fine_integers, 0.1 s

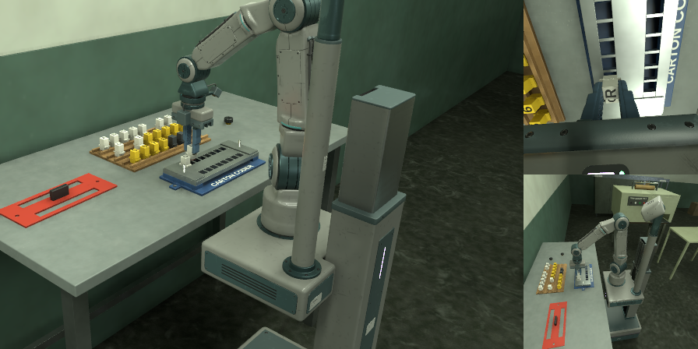R 386 15 79, 0 0 -100, -100 0 0, 19. Base. Camera -621 1141 723, 51 -75 -43, -81 -59 7
38566,1534,7892,-22196,22174,16,1871,0,0,0

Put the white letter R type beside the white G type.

38525,1636,7285,-22213,22105,-51,886,20,-1,5
